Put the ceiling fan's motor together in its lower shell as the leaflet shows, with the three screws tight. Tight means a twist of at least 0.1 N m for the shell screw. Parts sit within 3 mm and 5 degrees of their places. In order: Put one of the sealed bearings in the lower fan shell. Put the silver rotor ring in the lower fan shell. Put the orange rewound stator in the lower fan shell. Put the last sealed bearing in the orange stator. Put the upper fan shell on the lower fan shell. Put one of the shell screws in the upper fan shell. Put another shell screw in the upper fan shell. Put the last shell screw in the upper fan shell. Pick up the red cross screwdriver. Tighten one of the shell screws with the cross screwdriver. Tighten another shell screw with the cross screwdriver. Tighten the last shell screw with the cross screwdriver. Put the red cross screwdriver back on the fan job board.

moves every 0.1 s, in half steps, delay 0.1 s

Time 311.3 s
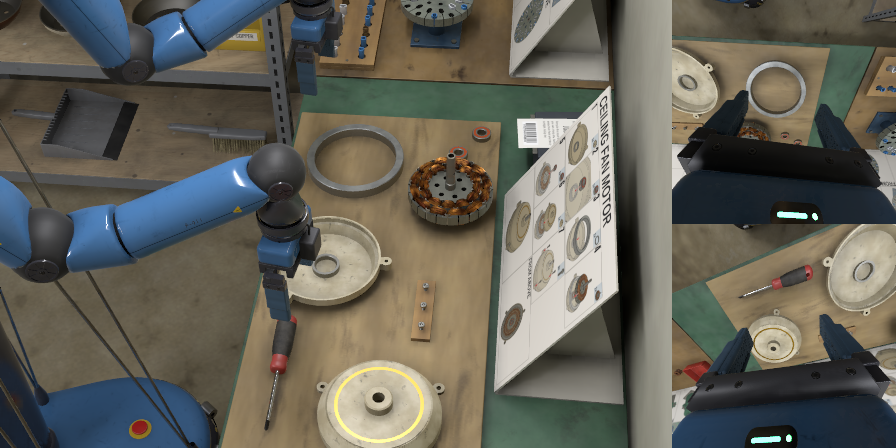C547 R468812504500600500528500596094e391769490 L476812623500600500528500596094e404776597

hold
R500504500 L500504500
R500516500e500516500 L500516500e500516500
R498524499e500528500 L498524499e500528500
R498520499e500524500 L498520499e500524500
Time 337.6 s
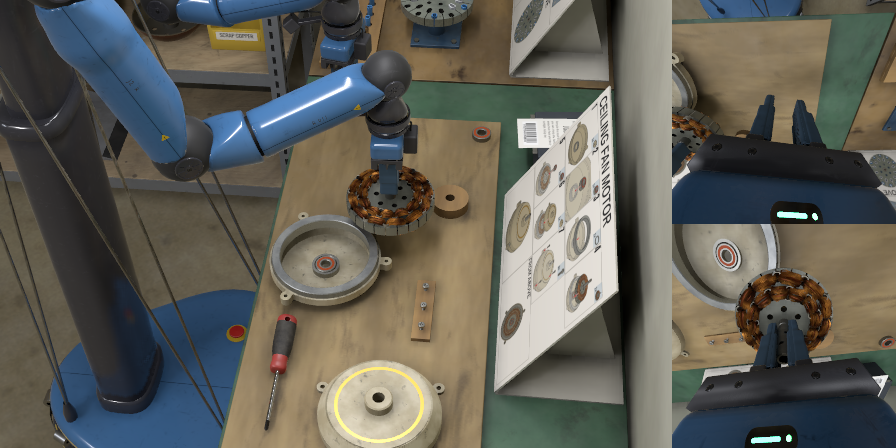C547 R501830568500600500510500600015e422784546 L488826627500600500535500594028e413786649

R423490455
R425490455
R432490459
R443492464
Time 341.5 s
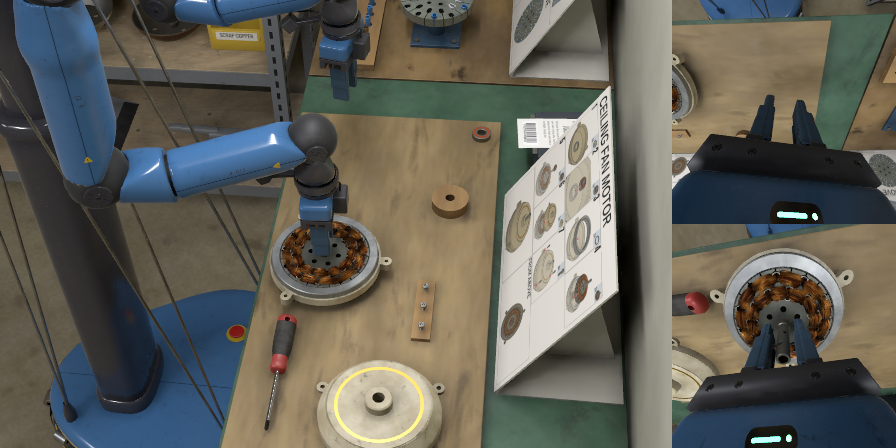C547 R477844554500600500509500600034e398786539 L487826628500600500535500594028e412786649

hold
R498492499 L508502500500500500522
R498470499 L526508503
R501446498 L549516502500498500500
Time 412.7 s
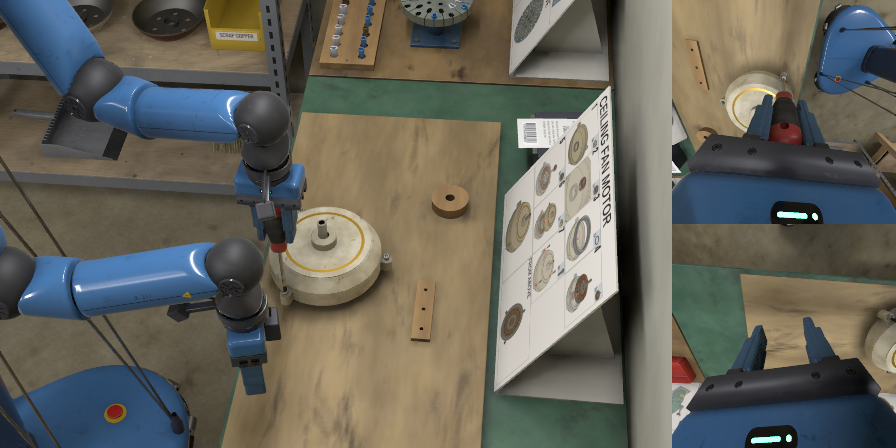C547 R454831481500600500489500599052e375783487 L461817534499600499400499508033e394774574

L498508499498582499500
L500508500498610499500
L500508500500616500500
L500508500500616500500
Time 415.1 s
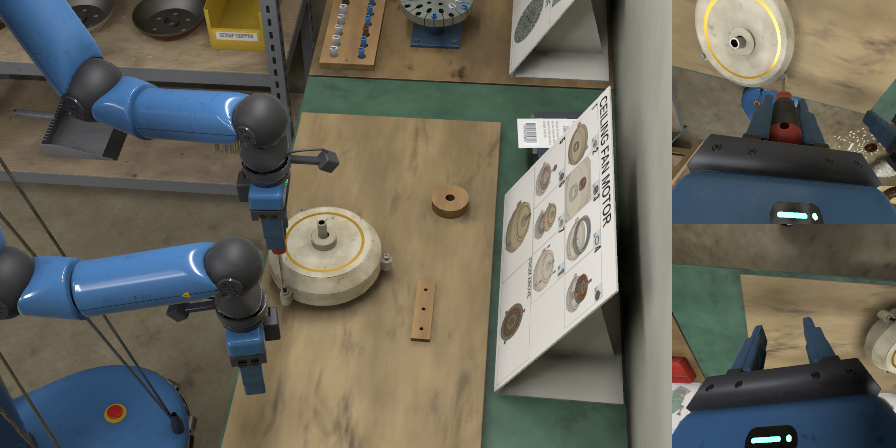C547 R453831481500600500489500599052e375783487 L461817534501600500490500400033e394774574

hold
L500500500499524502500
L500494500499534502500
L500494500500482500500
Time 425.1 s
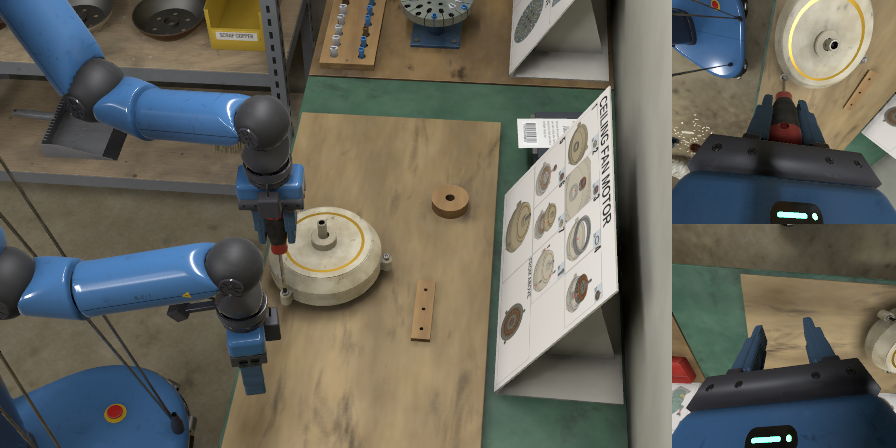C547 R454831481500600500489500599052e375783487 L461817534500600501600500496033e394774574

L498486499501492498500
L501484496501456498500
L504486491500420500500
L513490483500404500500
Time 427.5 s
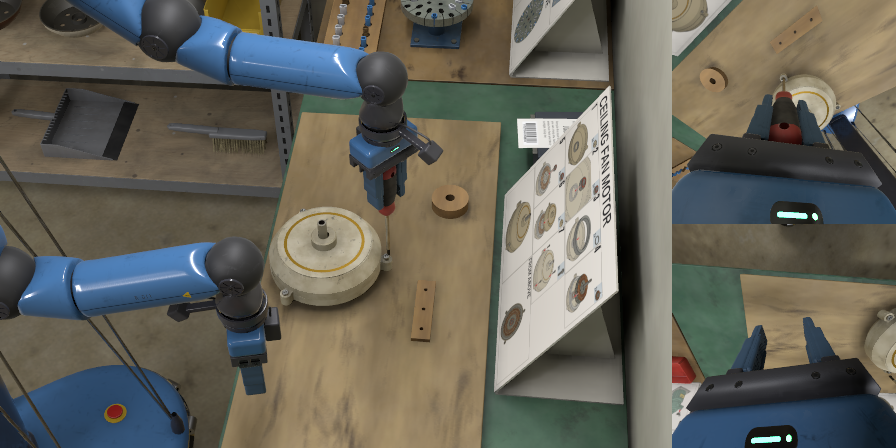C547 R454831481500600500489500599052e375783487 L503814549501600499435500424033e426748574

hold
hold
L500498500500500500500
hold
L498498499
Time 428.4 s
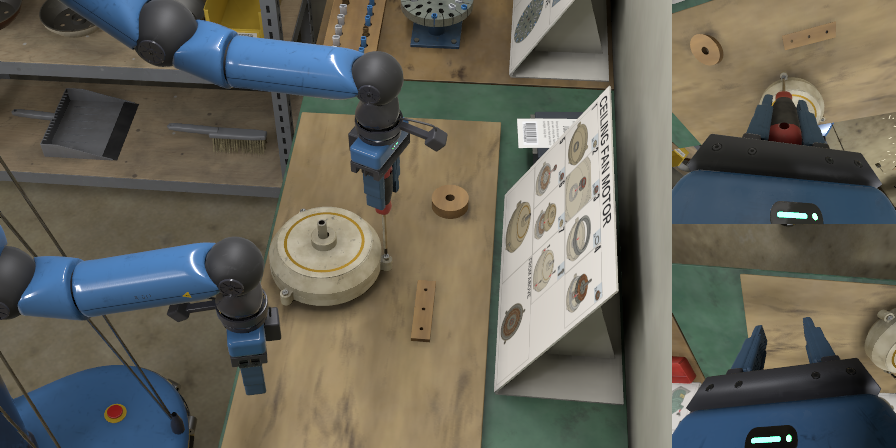C547 R454831481500600500489500599052e375783487 L502815550501600499448500415033e425750575

L500506500
L500508500
L499506502
L498504501499500502500
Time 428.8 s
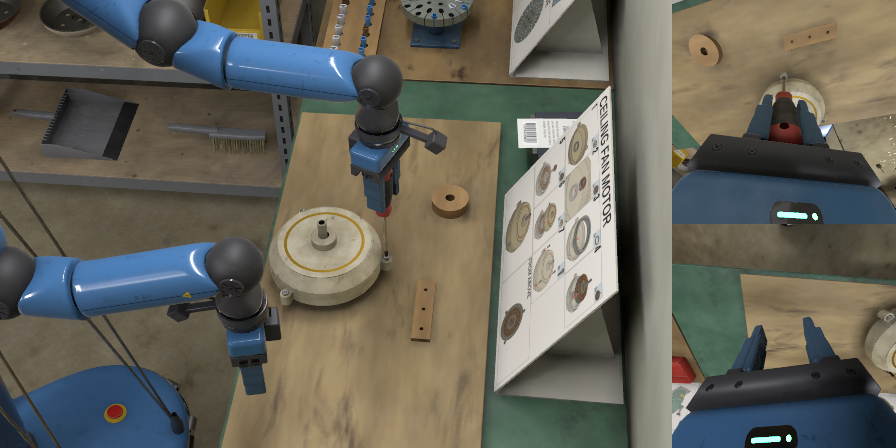C547 R454831481500600500489500599052e375783487 L502816550502600499448500415033e425750575

hold
hold
L498506499501528502500
L496508499502558501500
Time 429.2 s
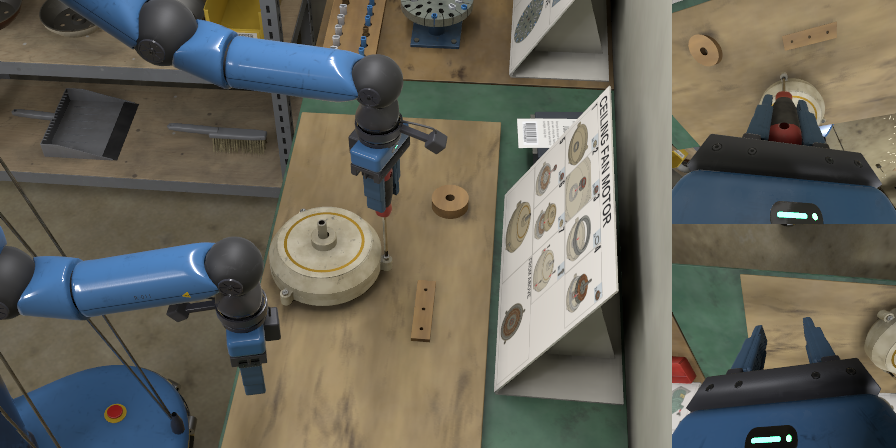C547 R453831481500600500489500599052e375783487 L502816550501600499441500420033e426749575

L496508501500584500500
L498508501499606502500
L498508501501614502500
L498508501501614502500
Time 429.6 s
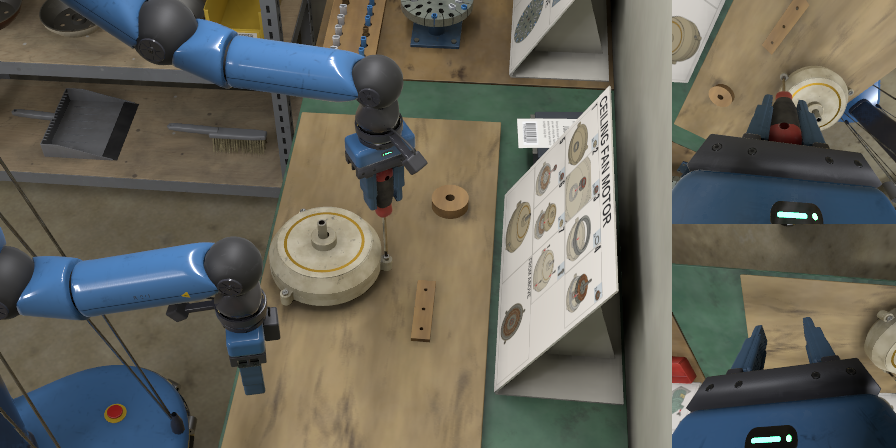C547 R453831481500600500489500599052e375783487 L502816550501600499402501481033e426749575

L498508501501616502500
L498508501502616501500
L498508501502614501500
L498506501502614501500
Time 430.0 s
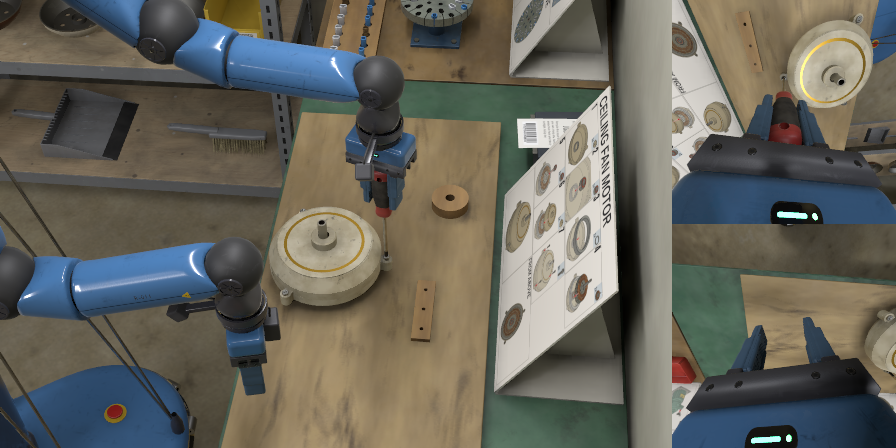C547 R453831481500600500489500599052e375783487 L502816550501600500423501563033e426748574

L499506502502616501500
L499506502501616502500
L499506502502616501500
L498506501500608500500
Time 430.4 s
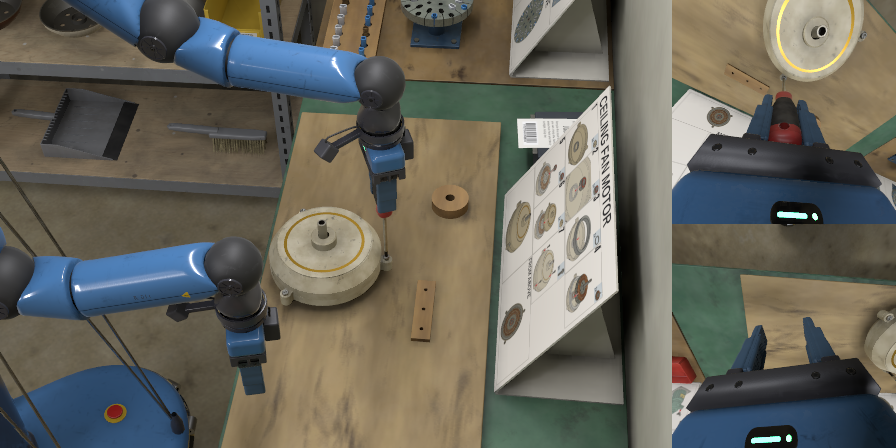C547 R453831481500600500489500599052e375783487 L502816550500600500500500600033e426748574

L498506501500566500500
L498506501502522501500
hold
hold
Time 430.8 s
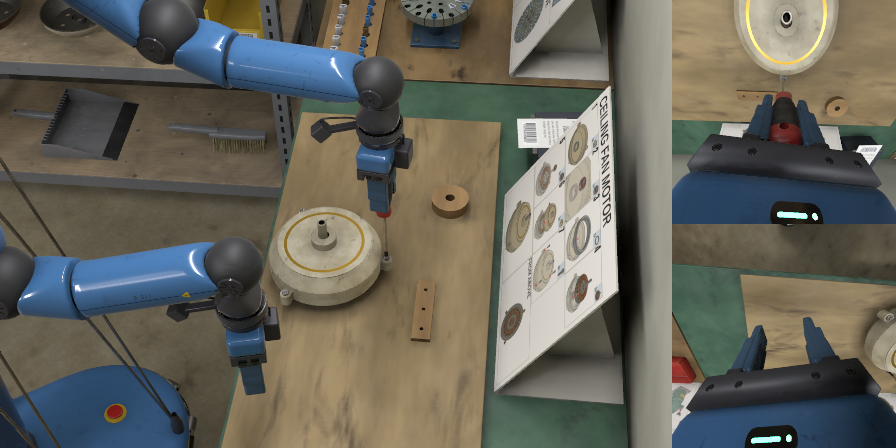C547 R453831481500600500489500599052e375783487 L502816550501600500529499596033e426748574

L500506500499550502500
L502506501500598500500
L500506500500612500500
L500506500500614500500
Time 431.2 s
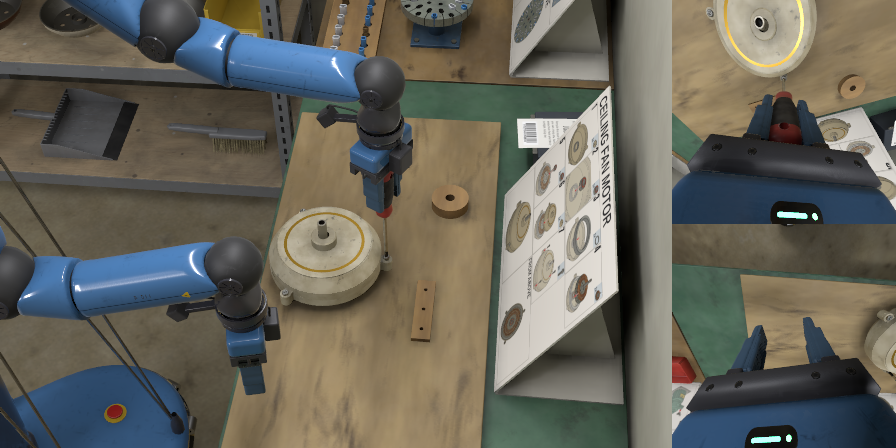C547 R453831481500600500489500599052e375783487 L502816550500600500577499564033e426748574

L500506500501616498500
L500506500501616498500
L500506500500616500500
L500506500500616500500
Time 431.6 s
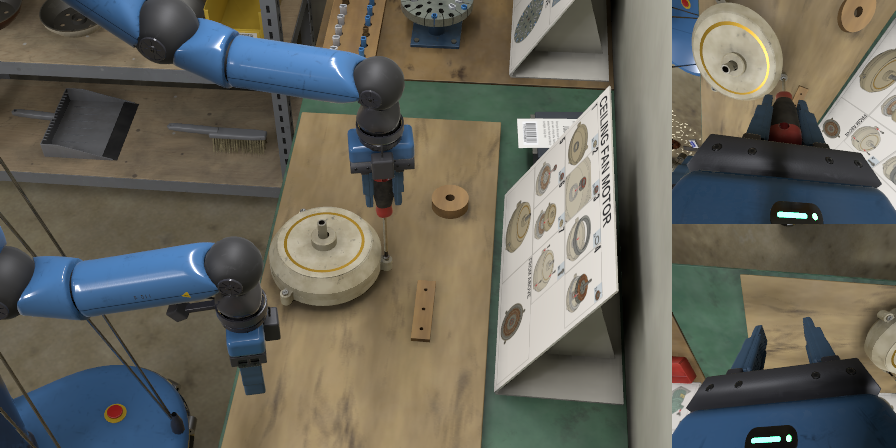C547 R453831481500600500489500599052e375783487 L502816550501600500598499482033e426748574

L498506499500616500500
L498506499500614500500
L498506499500614500500
L498506499500612500500
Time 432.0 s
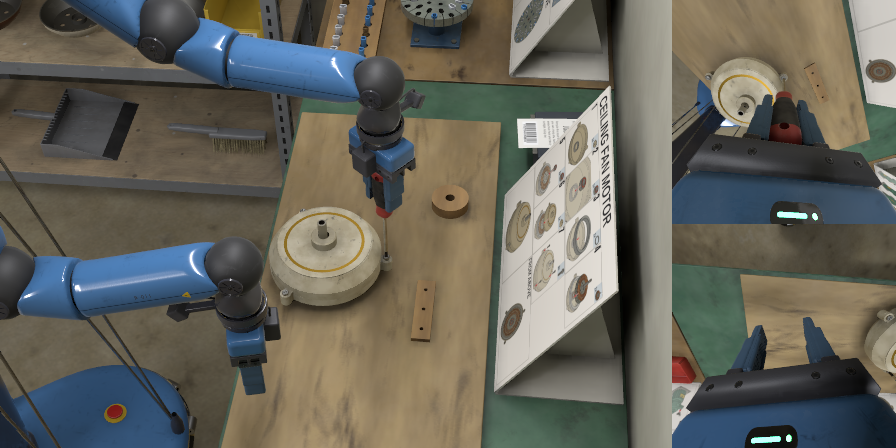C547 R453831481500600500489500599052e375783487 L502816550501600500548499413033e426748574

L498500499500596500500
L498494499500568500500
L500492500500494500500
L500494500499422502500
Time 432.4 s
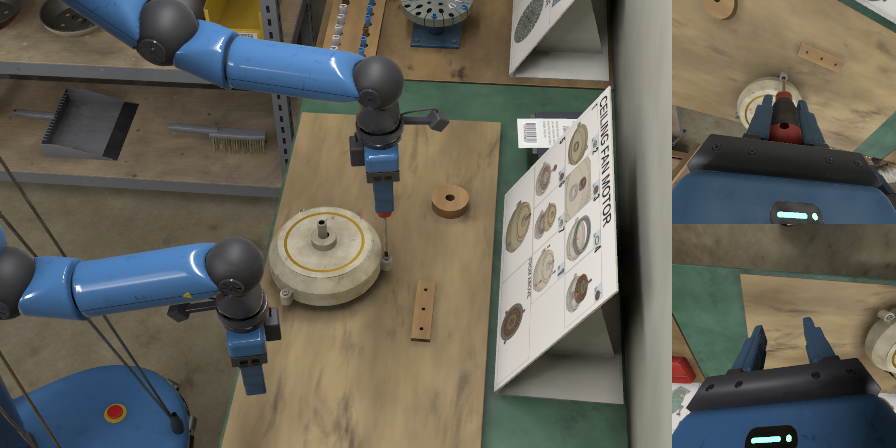C547 R454831481500600500489500599052e375783487 L502816550501600500511500401033e426749574

L498496499499392502500
L498498499500386500500
L500498500500386500500
L500498500500386500500
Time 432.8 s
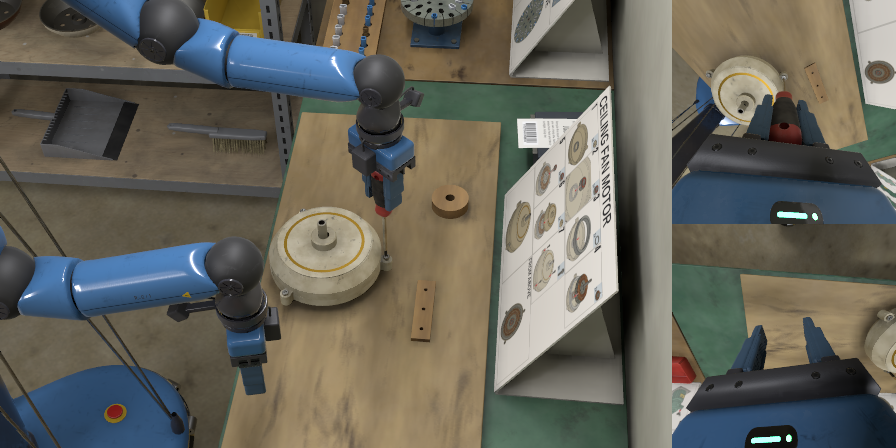C547 R454831481500600500489500599052e375783487 L502815550501600500582499443033e426748574

L499498502500388500500
L498500501500388500500
L500500500500386500500
L500498500500386500500
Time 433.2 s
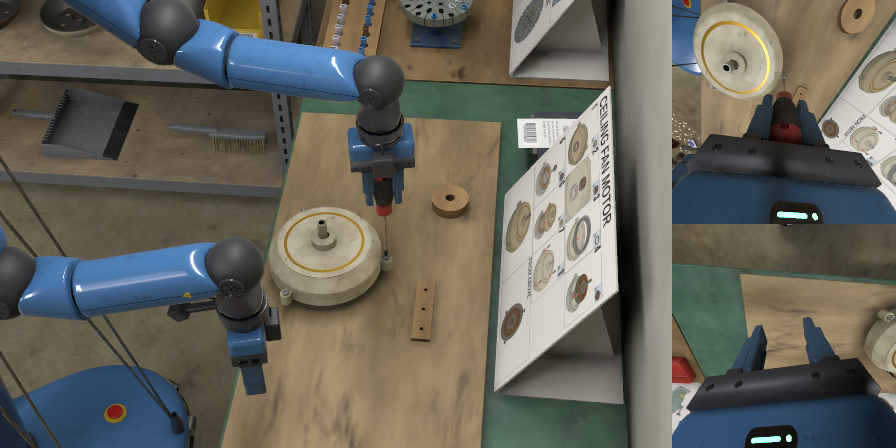C547 R454831481500600500489500599052e375783487 L502816550501600501596499527033e426748574

L498498499498386499500
L498500499498386499500
L500500500499386502500
L500498500499386502500
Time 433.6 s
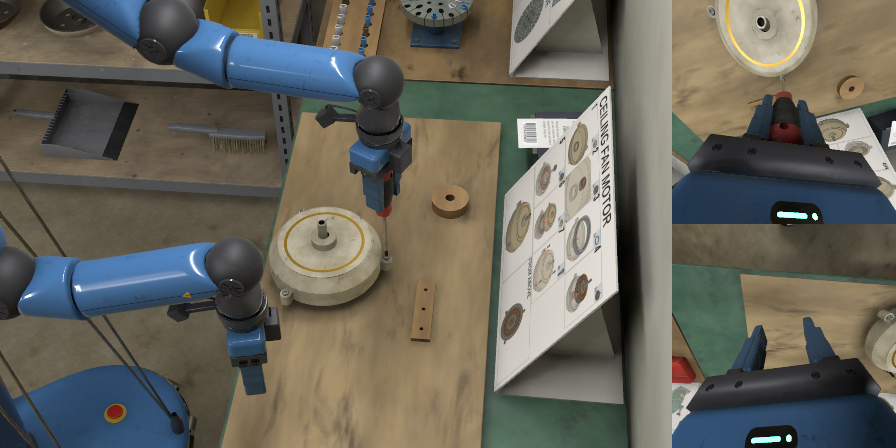C547 R454831481500600500489500599052e375783487 L502815550500600501541499591033e426748574

L500498500500386500500
L500500500500386500500
L498498499498386499500
L498498501498386499500
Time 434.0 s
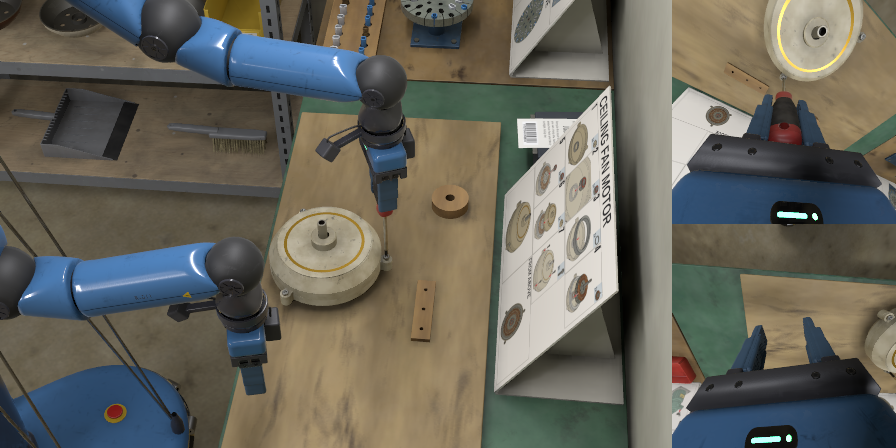C547 R454831481500600500489500599052e375783487 L502815550500600500456500590033e426748574

L499500502500386500500
L500498500500386500500
L501498498500386500500
L498500499498390499500
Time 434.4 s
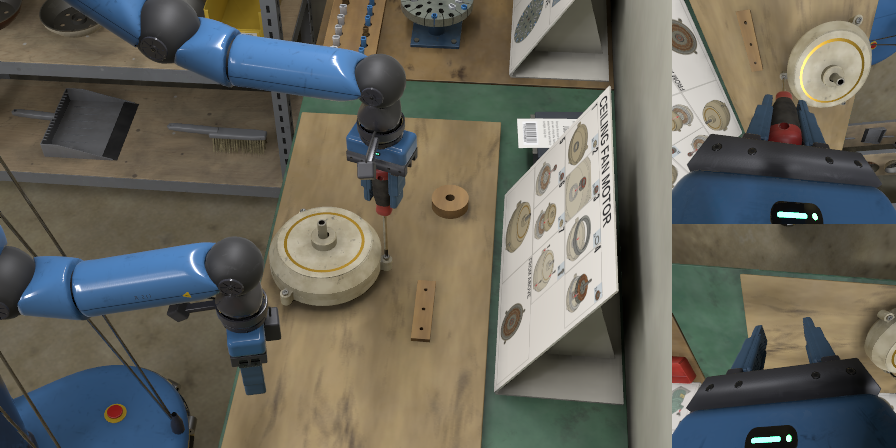C547 R454831481500600500489500599052e375783487 L502815550500600500403500523033e426748574

L500504500498412499500
L500512500500448500500
L500508500500518500500
L498506501500582500500
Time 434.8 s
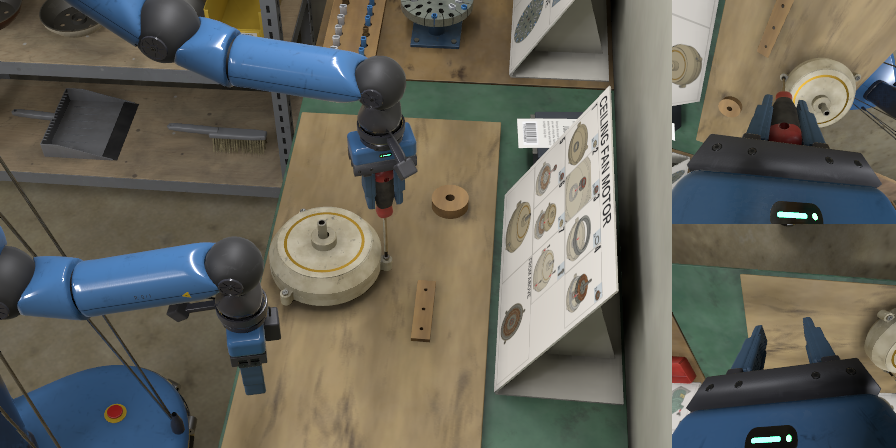C547 R453831481500600500489500599052e375783487 L502816550500600499400500490033e427748574

L499506502500610500500
L500506500502616501500
L500506500502616499500
L498506501501616498500
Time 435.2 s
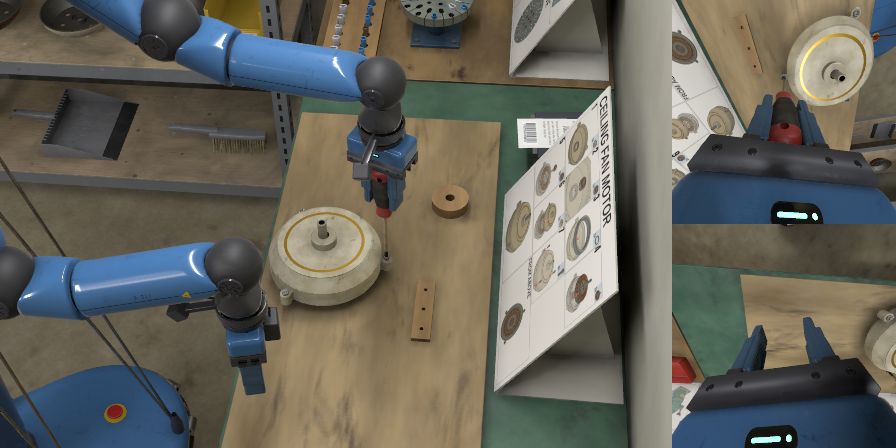C547 R453831481500600500489500599052e375783487 L502816550500600500427500568033e427747574

L499506502500618500500
L499506502500618500500
L500506500501618498500
L500506500502616499500
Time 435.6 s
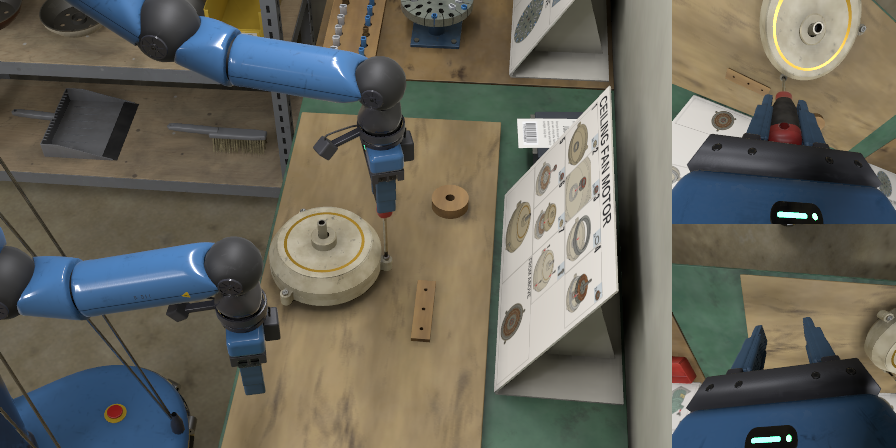C547 R453831481500600500489500599052e375783487 L502816550500600500507500600033e427748574

L500506500502616499500
L500506500500618500500
L500506500500618500500
L500506500500616500500
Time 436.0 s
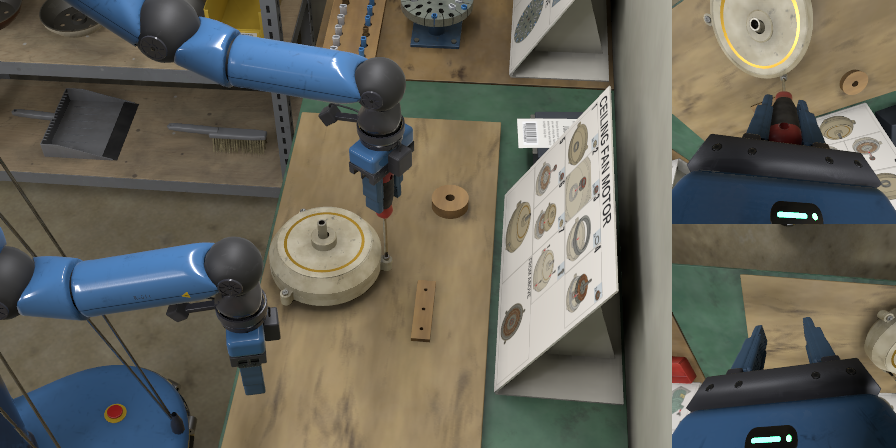C547 R453831481500600500489500599052e375783487 L502816550500600501581499558033e427747574

L500506500501616498500
L498506499501616498500
L500506500501618498500
L500506500500618500500
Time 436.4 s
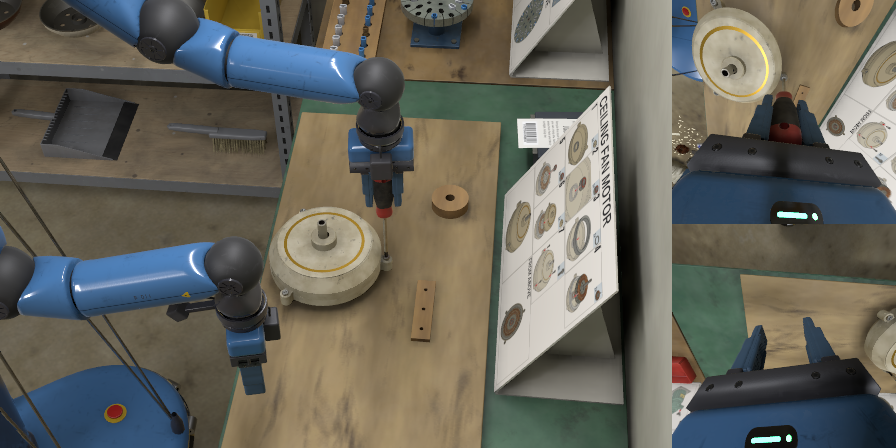C547 R453831481500600500489500599052e375783487 L502816550501600501597499475033e426748574

L500506500500616500500
L498506499500616500500
L498506499500616500500
L498506499500608500500
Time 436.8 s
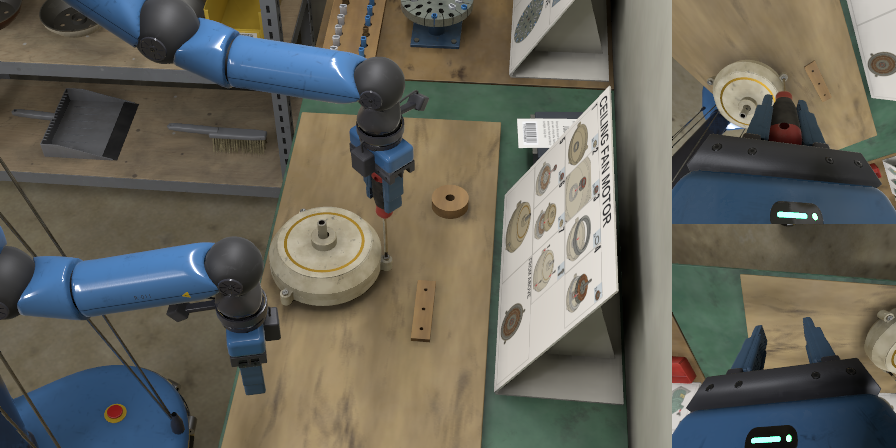C547 R453831481500600500489500599052e375783487 L502816550501600500543500410033e426748574

L498506499500570500500
hold
hold
hold
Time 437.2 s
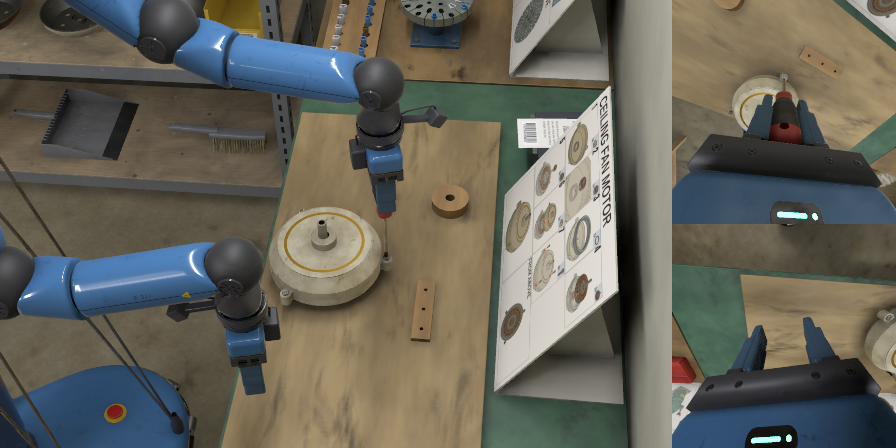C547 R453831481500600500489500599052e375783487 L502816550501600500514500401033e426748574

L498500501500524500500
L498494501500536500500
L500492500500482500500
L500494500499418502500
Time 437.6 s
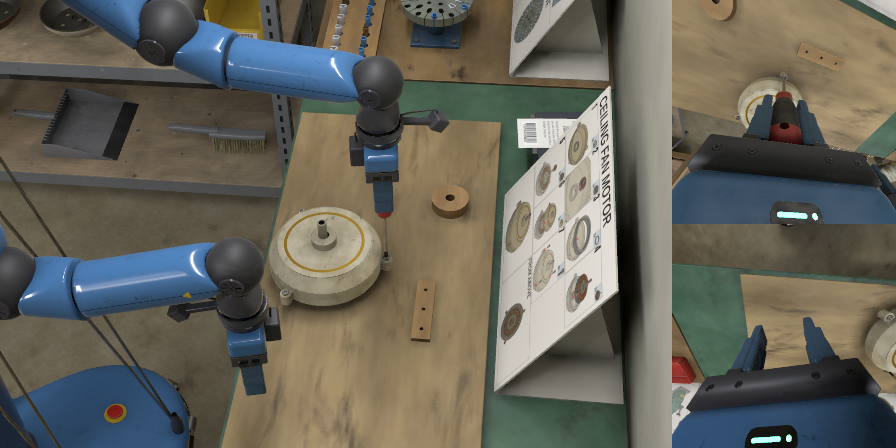C547 R454831481500600500489500599052e375783487 L502816550501600500511500401033e425749574

L498496499499392502500
L498498499500386500500
L500500500500386500500
L500500500500386500500
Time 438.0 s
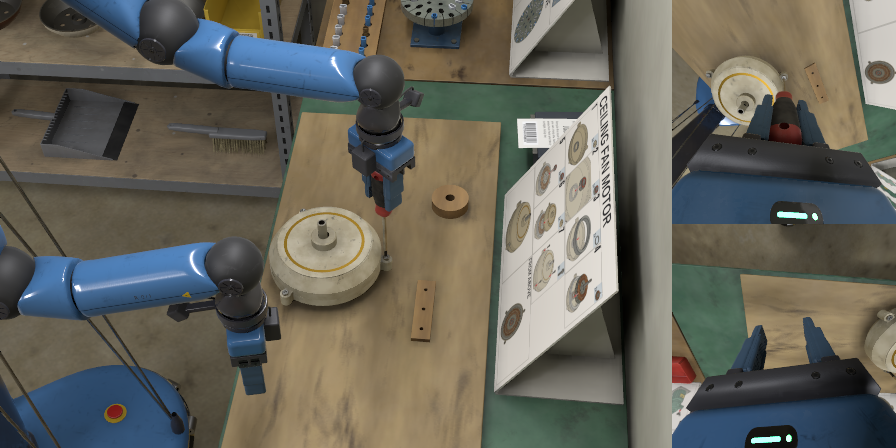C547 R454831481500600500489500599052e375783487 L502816550501600500582499443033e426748574

L500498500500386500500
L498498499500388500500
L498498499500386500500
L500498500500386500500
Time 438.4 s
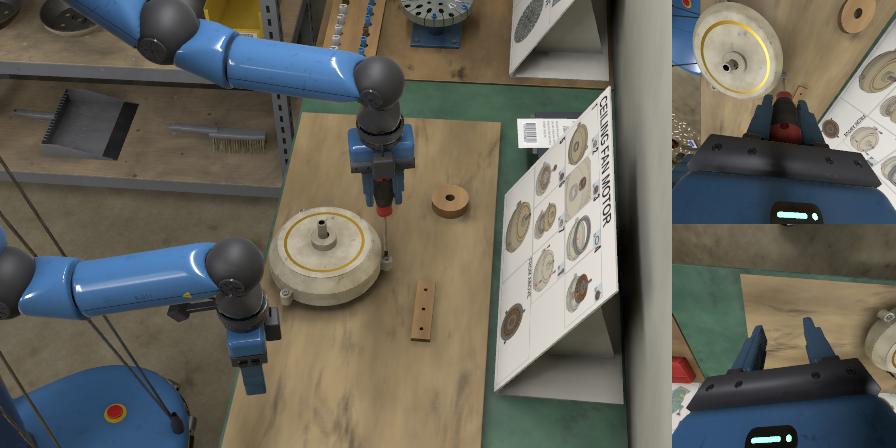C547 R454831481500600500489500599052e375783487 L502816550501600501596499527033e426748574

L500498500498386499500
L499500502498386499500
L498500501499386502500
L500498500499386502500
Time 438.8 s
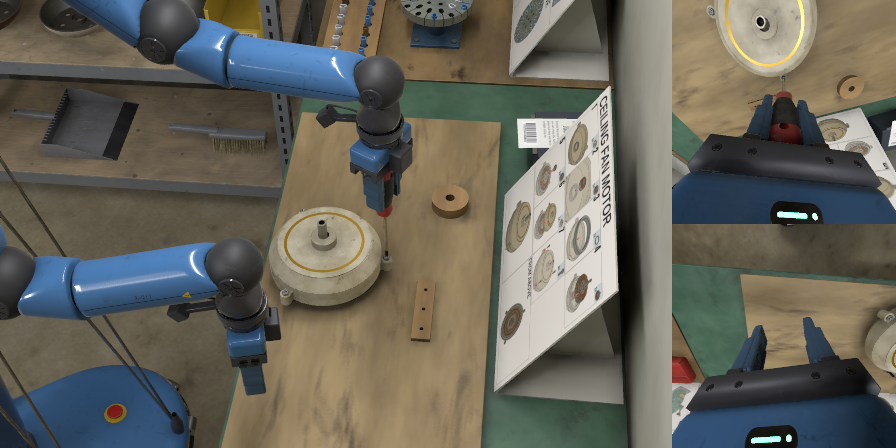C547 R454831481500600500489500599052e375783487 L502816550500600501541499591033e426748574

L500498500500386500500
L498500499500386500500
L498500499498386499500
L500498500498386499500
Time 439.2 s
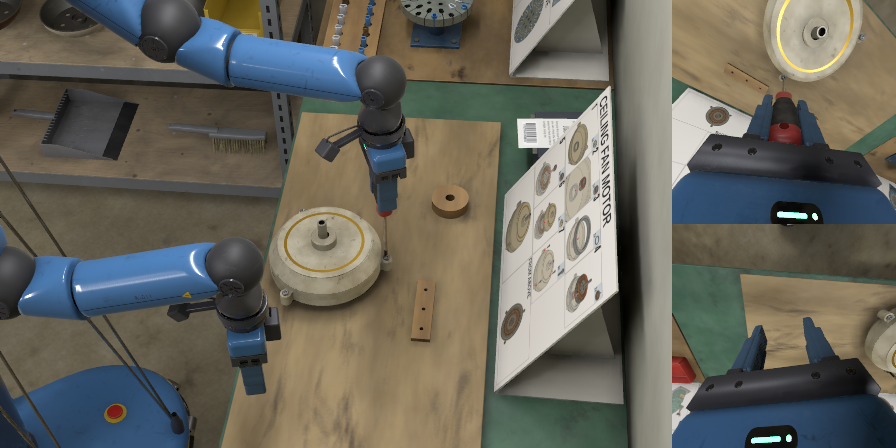C547 R454831481500600500489500599052e375783487 L502816550500600500456500590033e426748574

L500498500500386500500
L500498500500386500500
L500500500500386500500
L500500500500390500500
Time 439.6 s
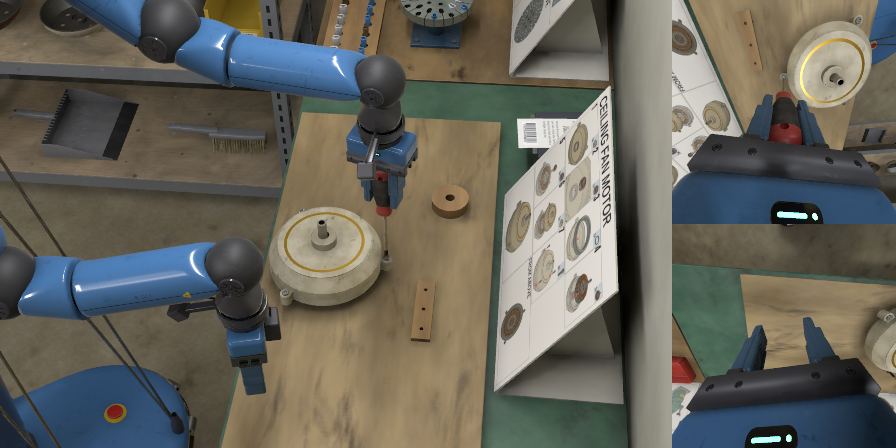C547 R454831481500600500489500599052e375783487 L502816550500600500403500523033e426748574

L500504500498412499500
L498510499498448499500
L498508499500516500500
L498506499502582501500
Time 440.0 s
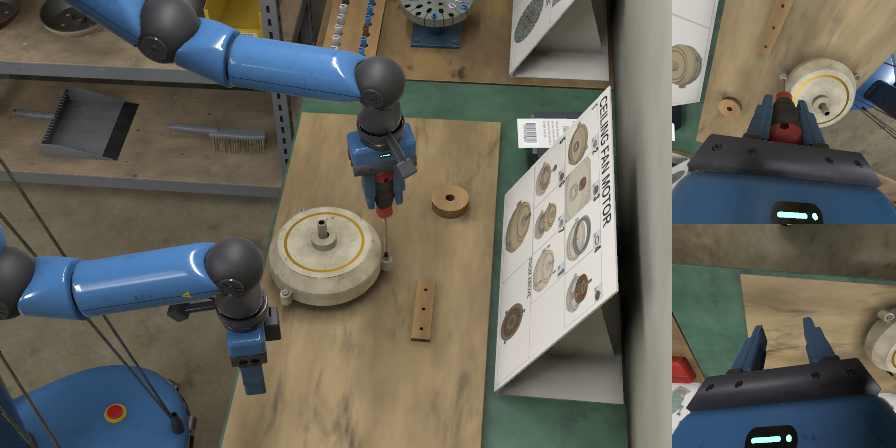C547 R453831481500600500489500599052e375783487 L502816550500600499401500490033e426748574

L499506502500612500500
L499506502500616500500
L499506502502616501500
L500506500502616499500
